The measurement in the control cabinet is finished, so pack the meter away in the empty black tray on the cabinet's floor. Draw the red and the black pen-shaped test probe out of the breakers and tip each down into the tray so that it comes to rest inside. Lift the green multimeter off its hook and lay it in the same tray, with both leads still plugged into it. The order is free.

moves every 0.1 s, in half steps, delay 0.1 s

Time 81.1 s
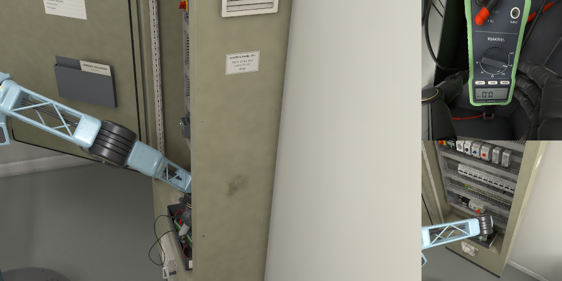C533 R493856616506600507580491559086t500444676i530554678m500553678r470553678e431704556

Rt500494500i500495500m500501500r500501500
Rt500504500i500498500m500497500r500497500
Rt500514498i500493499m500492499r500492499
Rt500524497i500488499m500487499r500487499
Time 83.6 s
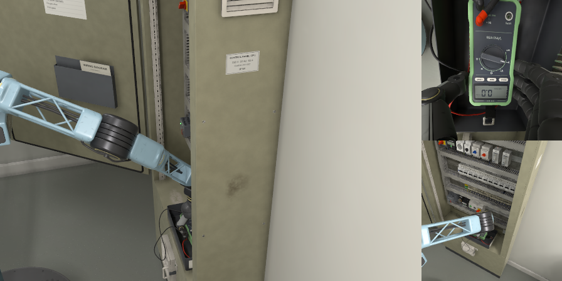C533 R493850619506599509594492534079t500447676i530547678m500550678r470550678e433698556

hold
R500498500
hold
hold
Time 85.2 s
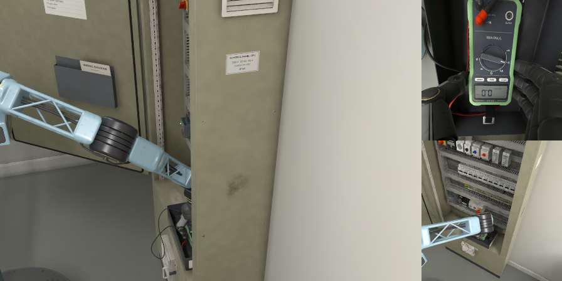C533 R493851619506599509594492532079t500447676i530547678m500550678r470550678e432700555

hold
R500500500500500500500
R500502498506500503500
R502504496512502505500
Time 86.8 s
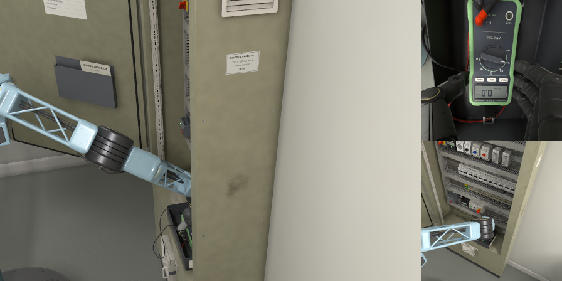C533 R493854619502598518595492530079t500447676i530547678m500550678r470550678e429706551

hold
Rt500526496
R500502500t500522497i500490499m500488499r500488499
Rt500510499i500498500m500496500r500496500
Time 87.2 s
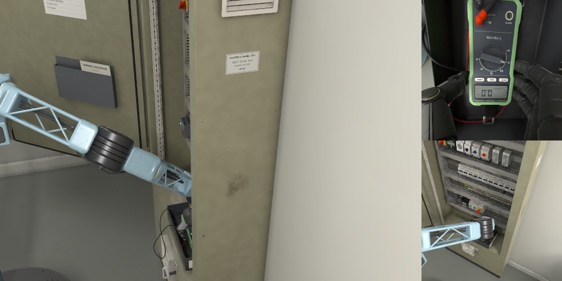C533 R493854619502598518595492530079t500447676i530547678m500550678r470550678e429706551

Rt500497500i500507501m500505500r500505500
Rt500494500i500509500m500507500r500507499
Rt500493500i500509500m500507500r500507499
Ri500505500m500504500r500504500
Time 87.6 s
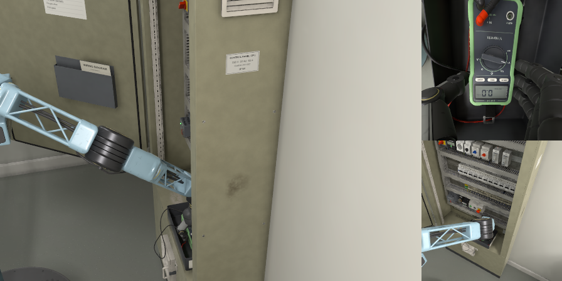C533 R493854619502598518595492530086t500445676i530552678m500554678r470554678e429706551

Rt500498500i500502500m500501500r500501500
hold
hold
hold
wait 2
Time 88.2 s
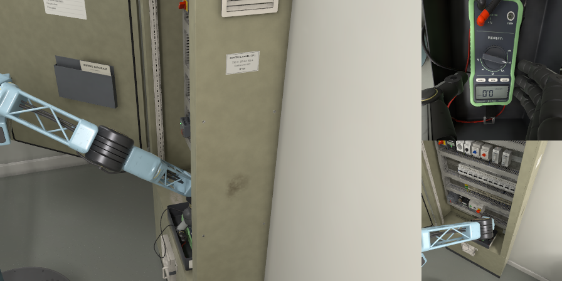C533 R493854619502598518595492530093t500441676i530557678m500557678r470557678e429706552

R500488500
R498472500
R496462500
R494462499
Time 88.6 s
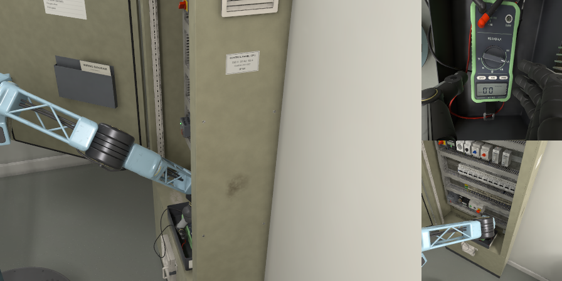C533 R493850619503598518595492530093t500441676i530557678m500557678r470557678e430703550

R488458497
R483450492
R477446490e501448466
R469448489502500500500
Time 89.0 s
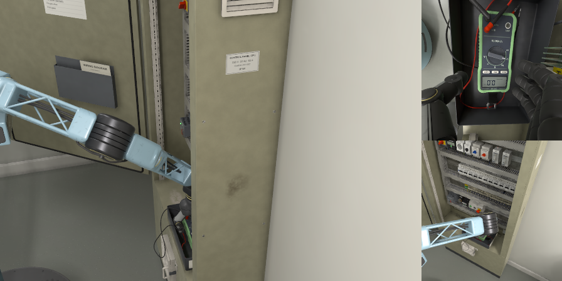C533 R490840618503598518595492530093t500441676i530557678m500557678r470557678e432693547

R457446482502500496500
R444438475503500490500e494408453
R434436468503500488500e490404453
R429438462503500488500e486408455
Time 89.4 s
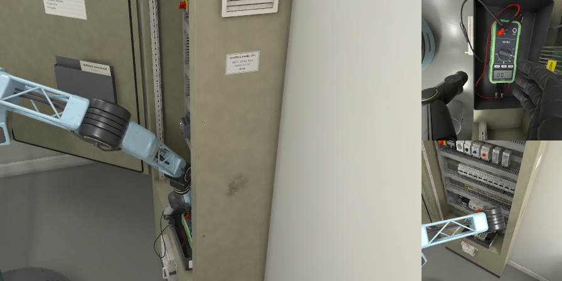C533 R480828613509598519594486530093t500441676i530557678m500557678r470557678e431676538

R427444460505500490500e475428444
R427452458505500490500e459456420
R430456454503500490500e446480405
R432454454503498490500e431494392
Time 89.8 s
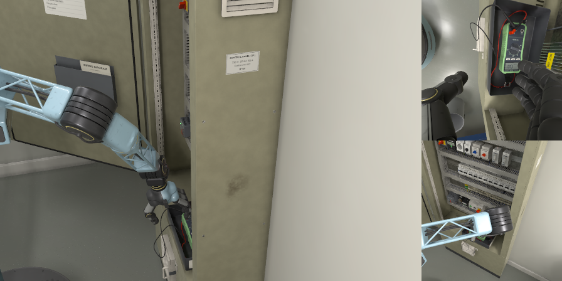C533 R466817605517596522593477529093t500441676i530557678m500557678r470557678e425661524

R436456456505498490500e427500397
R445468465503500492500e440504425
R466478477503500494500e456500448
R485492489e480502478
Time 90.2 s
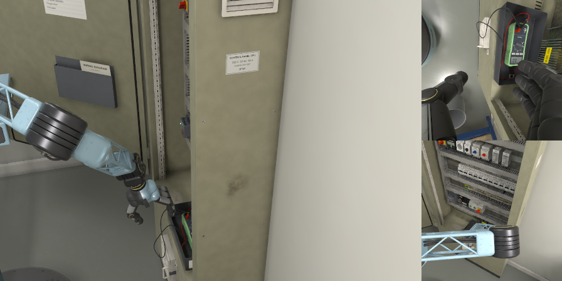C533 R452807596524594524590469529093t500441676i530557678m500557678r470557678e410660503

R496498496500500500500e496502498
Re502498502
R500500502
hold
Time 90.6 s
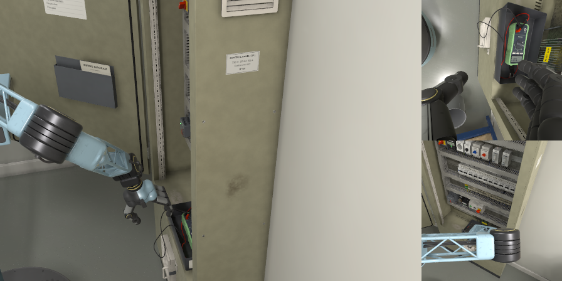C533 R451806595525594525590468529093t500441676i530557678m500557678r470557678e408660499

hold
hold
Rt500507503i500496502m500496502r500496502
R500500500t500536507i500484508m500484507r500484508
Rt500565503i500468511m500468510r500468511
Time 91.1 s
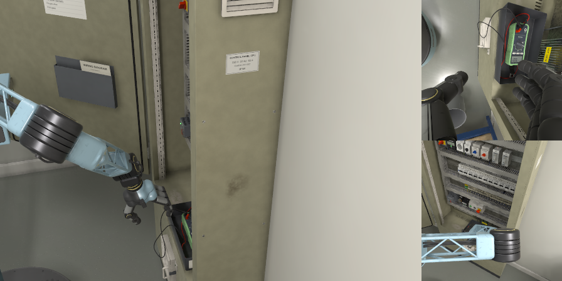C533 R451806595525594525590468529093t500441676i530557678m500557678r470557678e408660500

Rt500584488i500461508m500460508r500461508
Rt500575477i500474503m500474504r500474504
Rt500549478i500481499m500481500r500481499
Rt500530482i500491499m500482498
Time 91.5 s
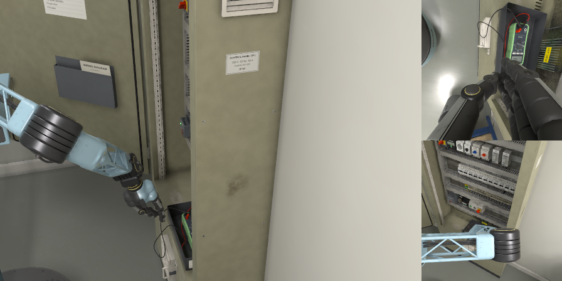C533 R451806595525594525590468529000t500514678i530522690m500530691r470522690e408660500

Rt500514491i500492498m500482497r500492497
Rt500506493i500485486m500463483r500490488
Rt500489500i500494467m500473464r500496467
Rt500483499i500505455m500481448r500504452
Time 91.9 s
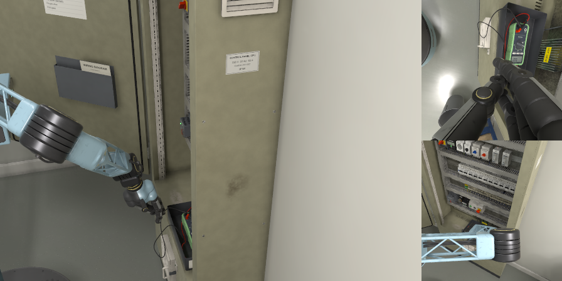C533 R451806595525594525590468529000t500520676i530506685m500533690r470507685e408660500

Rt500481501i500511461m500484451r500511463
Rt500481504i500511481
Rt500489501m500497485r500507496
Rt500495499i500505497m500500495r500504496
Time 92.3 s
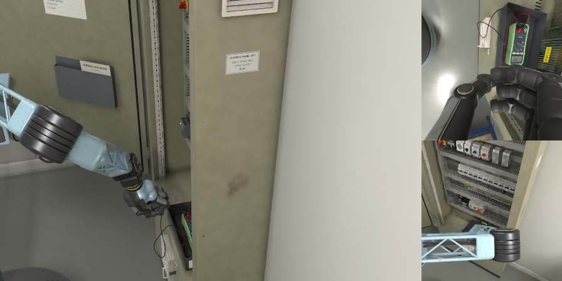C533 R451806595525594525590468529000t500504675i530509637m500517638r470511638e408660500

Rt500496500i500503496r500502495
R507506517496502502500t500498502m500499499
R518514542492502503500m500499499
R530524567488502505500e562524576
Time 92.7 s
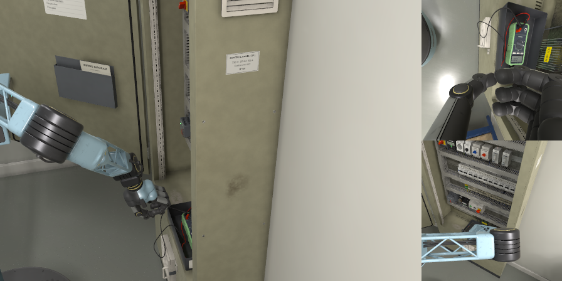C533 R451807596525594524591469529000t500499675i530514633m500517633r470514633e409661501

R537530582483504507500m500499499e574532601
R541532588481506508500t500501500e576528617
R542530592481504508500m500499500e571522627
R540532592483504507500m500499500
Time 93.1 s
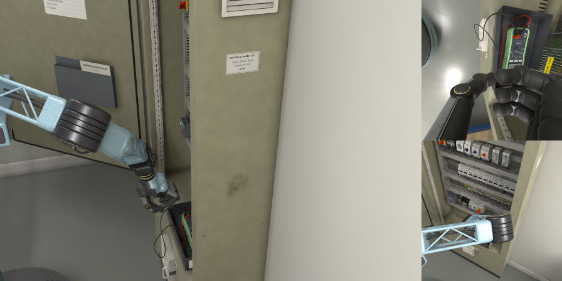C533 R459813612520597512593477529000t500499676i530514633m500516632r470514632e424667522

R540534590483504507500m500499500
R537534578485504507500
R533534559490502503500e523538584
R526534542494502501500e511542557
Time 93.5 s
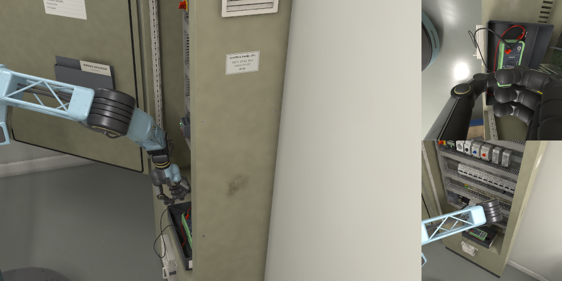C533 R467820629515599501595485529000t500499676i530514633m500515632r470514632e436673549

R523534532
R526534528
R524538526
R524538522500500498500
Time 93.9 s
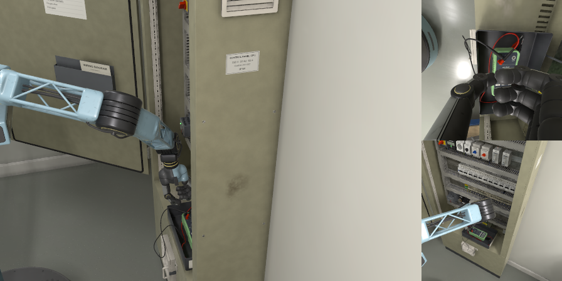C533 R473828639513599497595488528000t500499675i530514633m500515632r470514632e437681561

R520536522
R515526515e498528520
Re498516504
R502500500
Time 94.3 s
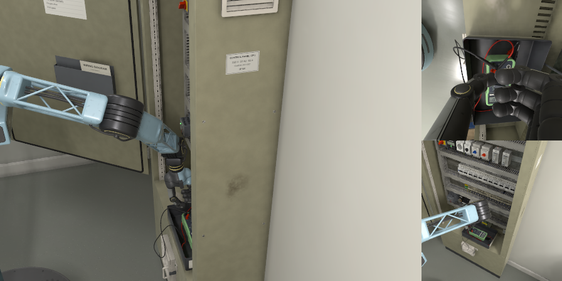C533 R478836644513599497595488528000t500499675i530514633m500515632r470514632e437688567

hold
hold
R502502500
R504506502
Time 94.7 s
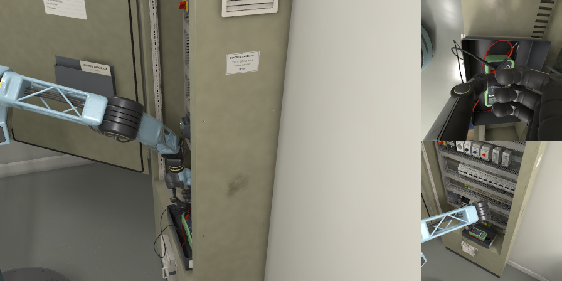C533 R478836644514599497595488528000t500499675i530514633m500515632r470514632e437689567

R504508504
R504510502
R504510500
R504510502
